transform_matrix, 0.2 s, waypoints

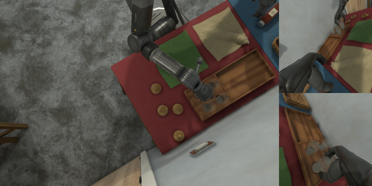R 511 -281 874, 0 0 -100, 91 42 0, 43, tips 14 18 124, 23 76 125, 6 75 125, -10 42 56, -22 42 51. L 375 184 977, 0 0 -100, -79 61 0, 68, tips 15 -6 124, 24 -88 125, 6 -88 125, -10 -40 67, -21 -39 60. Base. Camera 454 -646 2057, -12 11 -99, 66 75 0
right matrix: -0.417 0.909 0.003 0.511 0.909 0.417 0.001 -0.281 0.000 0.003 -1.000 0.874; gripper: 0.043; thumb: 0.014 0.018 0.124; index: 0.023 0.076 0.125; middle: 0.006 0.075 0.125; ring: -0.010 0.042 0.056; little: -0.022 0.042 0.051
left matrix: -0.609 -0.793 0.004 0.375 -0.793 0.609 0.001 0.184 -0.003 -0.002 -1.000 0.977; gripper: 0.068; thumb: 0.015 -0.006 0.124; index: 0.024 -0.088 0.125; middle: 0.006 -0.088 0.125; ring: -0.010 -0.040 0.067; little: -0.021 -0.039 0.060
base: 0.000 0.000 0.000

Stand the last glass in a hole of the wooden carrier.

right matrix: -0.418 0.908 0.004 0.511 0.908 0.418 0.000 -0.280 -0.001 0.004 -1.000 0.858; gripper: 0.028; thumb: 0.015 0.038 0.120; index: 0.022 0.066 0.123; middle: 0.006 0.065 0.123; ring: -0.010 0.042 0.057; little: -0.021 0.041 0.052
left matrix: -0.609 -0.793 0.004 0.375 -0.793 0.610 0.001 0.184 -0.003 -0.002 -1.000 0.977; thumb: 0.015 -0.005 0.124; index: 0.024 -0.089 0.125; ring: -0.010 -0.040 0.066
